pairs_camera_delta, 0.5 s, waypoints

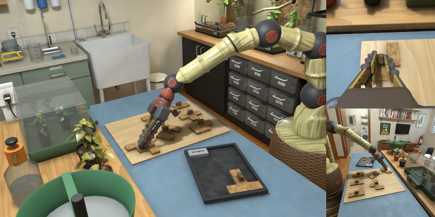R -86 138 1280, -46 87 14, -46 -38 81, 19. Base. Camera 1524, -6 -89 -44

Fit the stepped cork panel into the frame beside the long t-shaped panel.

grip=-11 | base forward=+0 left=+0 turn_left=+0.0
